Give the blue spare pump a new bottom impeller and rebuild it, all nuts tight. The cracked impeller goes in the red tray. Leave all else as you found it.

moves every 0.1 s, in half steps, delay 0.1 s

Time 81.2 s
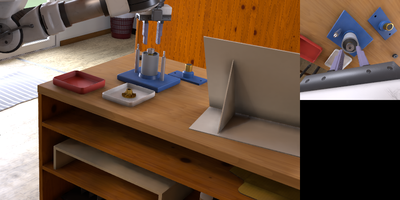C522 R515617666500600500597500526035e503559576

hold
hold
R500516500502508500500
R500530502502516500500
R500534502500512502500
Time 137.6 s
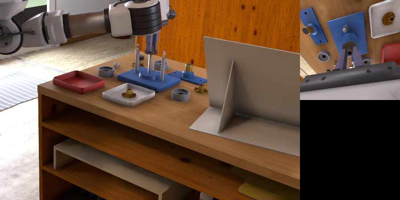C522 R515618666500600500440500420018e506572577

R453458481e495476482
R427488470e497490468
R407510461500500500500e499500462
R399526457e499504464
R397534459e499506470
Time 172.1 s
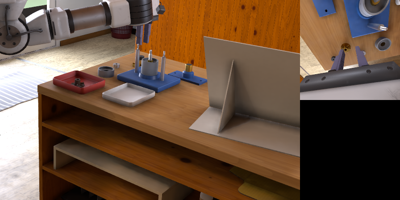C522 R506631701500600500440499420032e499578611

R489570546
R495548524
R500524508
R500508502
hold
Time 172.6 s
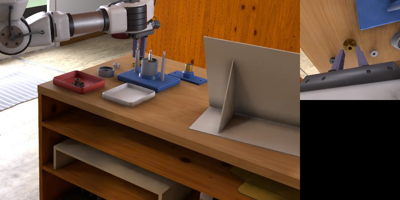C522 R504642708500600500440500420032e497584617

hold
R500514500500502500500
R500528500
R500532500
R500528500500500500468
R500518500
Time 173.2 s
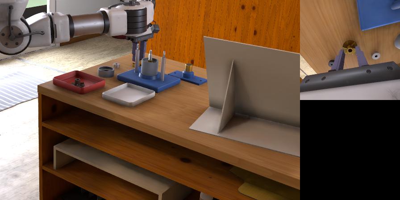C522 R504648708500600500440500420032e497587617

R500508500
hold
hold
hold
hold
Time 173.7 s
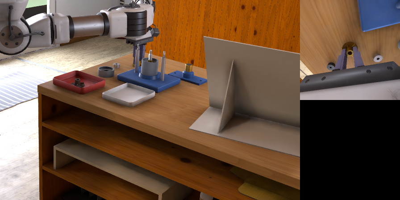C522 R504649708500600500440500420018e497588617

hold
R500484500
R500464498e500476496
R502432494e500458494
R504406486e502452488
R507394470e507448474
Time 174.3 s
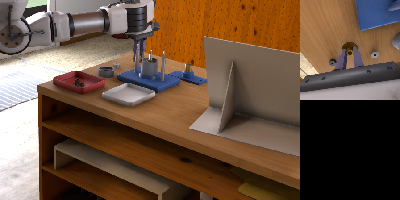C522 R504639707500600500440500420018e497580616

R511394452e511446458
R518406431e518454439
R523424415e520460421
R527446399e523470405
R527466391e521482397
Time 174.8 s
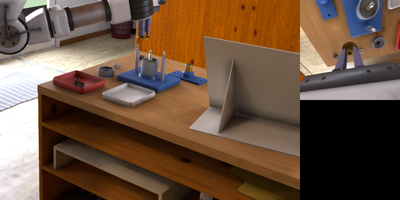C522 R509614690500600501440501420018e502568597

R527488393e517494398
R523506405e511502406
R516516438
R507518472
R502514492498498500500
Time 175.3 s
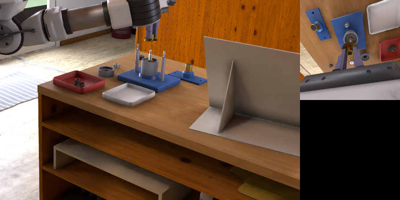C522 R515613667500600501439500420018e505569577

hold
hold
hold
R500512500
R502524498502498500500
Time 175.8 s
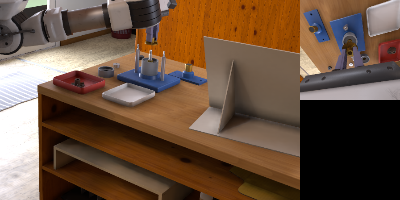C522 R515615666500600500440500420018e505570577

R502532498
R500536500
R498534500
R498528500
R500516500e500500498
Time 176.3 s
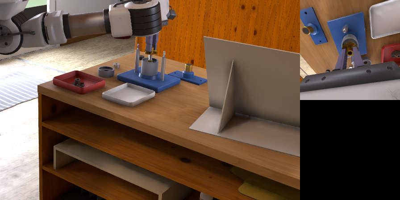C522 R515624666500600501441501419018e507575576

Re500498502
hold
hold
R500508500
R500518500
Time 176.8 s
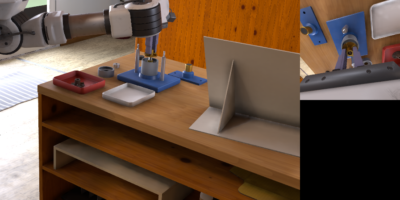C522 R515625666500600501441501419018e507575576

R500518500
R500512500500500500514
R500508500
hold
R500502500
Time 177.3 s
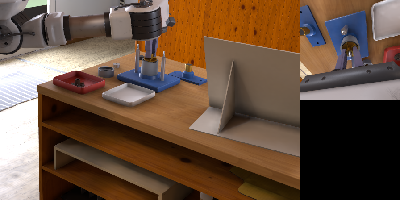C522 R515629666500600501441501419021e507577576

hold
hold
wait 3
R500484500
R500464500e496476502
R498440500e494464504
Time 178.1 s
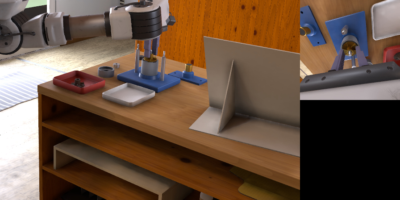C522 R515625666500600501441501419032e507575576

R490426502500500500540e492460506
R458446511
R425480522
R405514527
R397540529e499506534
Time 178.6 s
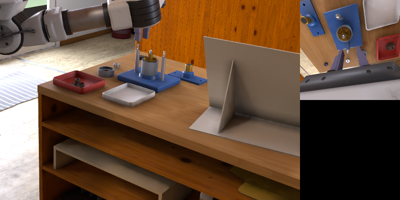C522 R500616670500600501441501419049e505569580

R399562529e501516538
R407574527e501524542
R423584522500502502500
R441584516
R468568509
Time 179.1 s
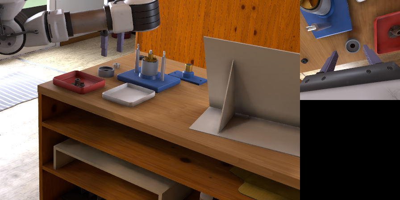C522 R478636677500600500440500420072e506577590

R486546504500500500500
R496522500
hold
hold
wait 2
R502508500e500494498
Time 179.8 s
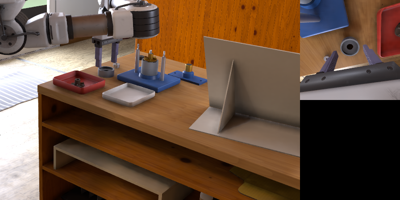C522 R476642677500600500440500420072e506580591

R502518500
R500530502
R500538500
R500532500
R500520500500500500474
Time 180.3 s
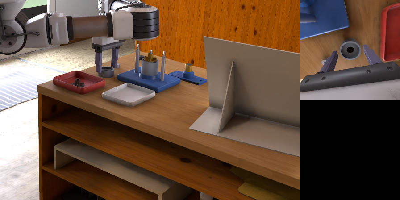C522 R476649677500600500440500420072e506583592

R500510500
R500506500
hold
hold
hold
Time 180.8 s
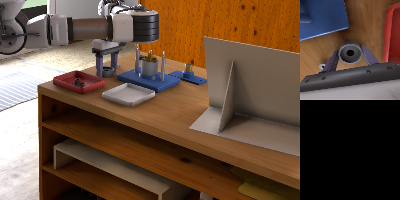C522 R476652677500600500440500420058e506584592

hold
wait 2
R500484500
R500464500
R504434498e498464492
R512408496e496450488
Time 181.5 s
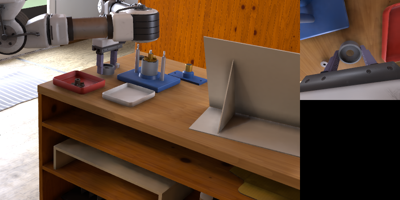C522 R476646677500600500440500420058e506580591

R528394493e494446484
R542392487e495450476
R563402482e495458472
R581418476e497468466
R595440473e499482464
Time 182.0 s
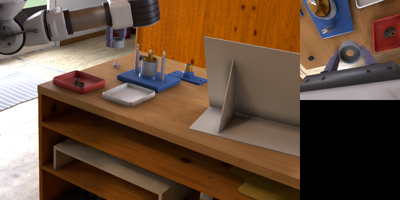C522 R486621674500600500440500420058e505570586

R605462471e501492466
R603490471e503504470
R589512475e505514478
R556524486e504518488
R522526495e502512492
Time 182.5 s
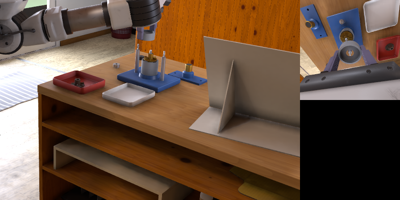C522 R513614666499600500440500420058e505570577

R506516498
hold
hold
hold
R498512500
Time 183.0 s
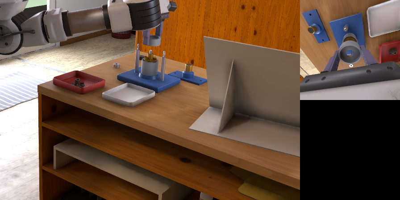C522 R515616666500600500440500420058e506570577

R498524500
R500542500
R500552500
R500548500e504522496
R500534500e502512496
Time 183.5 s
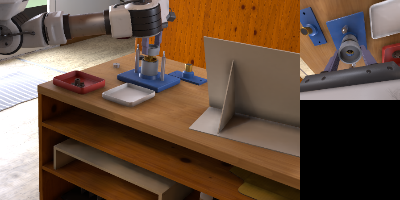C522 R515627666500600500440500420058e507576576

R500526500e502512500
R500520502e500506498
Re500504498
hold
R500502500
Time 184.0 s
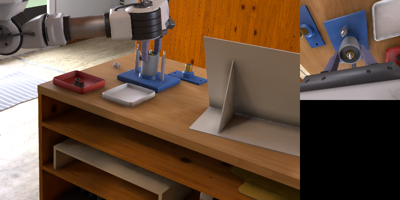C522 R515631666500600500440500420058e507578576

hold
R500502500500500500514
hold
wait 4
R500498500
R500486500
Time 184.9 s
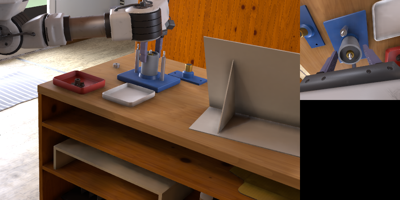C522 R515631666500600500440500420072e507578576

R500468500
R500444500
R496430504e494464508
R481446519e493468520
R461470541500498500463e495482542
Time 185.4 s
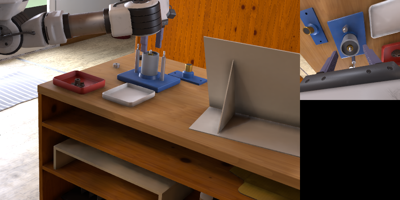C522 R515620666500600500440500420072e506573577

R442494562500488500500e494494560
R430510578500474500500e492502576
R423524582500454500500e490514580
R426538580500438500500e485520584
R434556574502434500500e486532576
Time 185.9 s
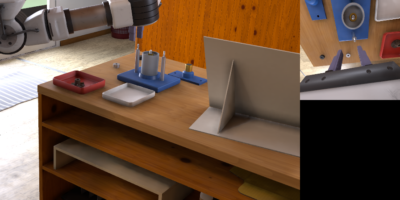C522 R496620686500600500463500407035e503573598

R440570566502434500500e486542566
R455582549502432500500e488546552
R471586531502434500500e493548534
R486568516502450500500e498538516
R494542506500466500500
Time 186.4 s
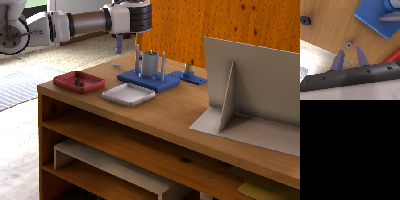C522 R484641699500600500524500403035e500584610

R500518500500482500500
hold
hold
R500500500
R500502500
R500514500
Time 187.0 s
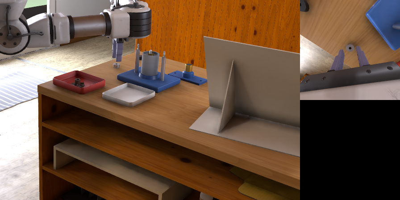C522 R484644700500600500535500406035e500586610

R500526500
R500532500
R500528500500500500477
R500518500
hold
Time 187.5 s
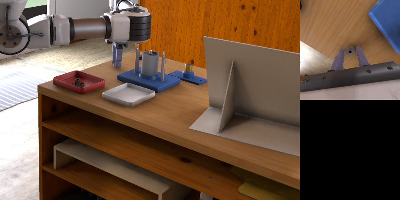C522 R484651700500600500535500406035e500589611

R500502500
hold
hold
hold
hold
R500486500500490500500
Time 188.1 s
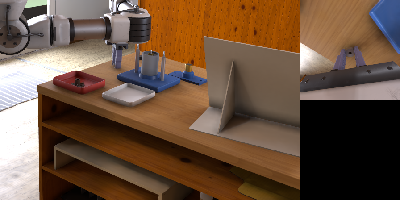C522 R484651700500600500535500406024e500590610

R502466498500478500500e500476498
R508434492502462500500e502460492
R515410482502452500500e507456478
R531402467500448500500e509456468
R545406451500446500500e511458456
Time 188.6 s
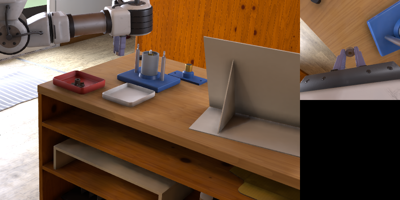C522 R488633696501600501566500425024e502580606

R556418440500446502500e514466442
R564428430500446500500e514472434
R570444422500446500500e514484428
R574458420500448500500e512492426
R572476424498460500500e508498430
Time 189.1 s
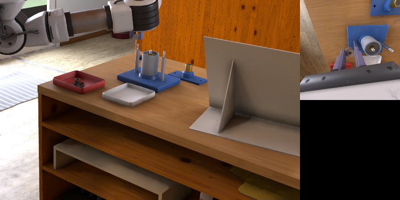C522 R505615676500600501594501466024e506574587

R562494432498472500500e506504438
R539510457500484500500
R519518481
R506514496
hold
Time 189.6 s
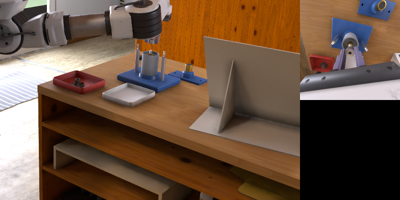C522 R515617666500600500598500479024e507576577

R498500500
hold
R500502500
R500514502
R500526502
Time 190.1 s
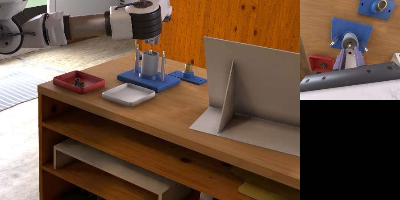C522 R515618666500600501598500479024e507577577

R500530502
R500524500
R500514500
hold
R500500500
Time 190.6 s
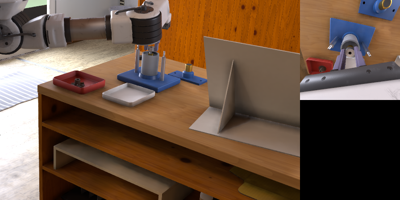C522 R515623666500600500598500479024e507580577

hold
R500500500
R500506500
R500510500500508500500e500500500
R500508500500546500500e498490496
R500506500500588500500e498488496
R500506500498608500500
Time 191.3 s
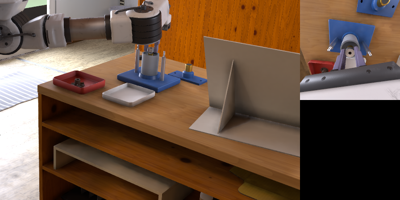C522 R515624666500600501590500457024e507579576

R500506500498612500500
R500504502498612500500e498488500
R500504502498612502500
R500504502498612500500e498486498
R500504502498612500500
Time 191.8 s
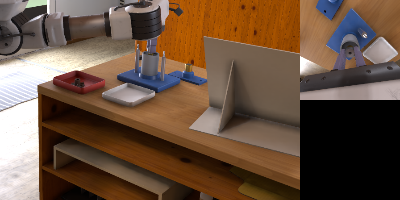C522 R515624666500600500508500400024e507576576

R500504502500612500500e498486500
R498504502500612500500
R498504502498612502500e496482500
R500504502500612502500
R500504502500612500500
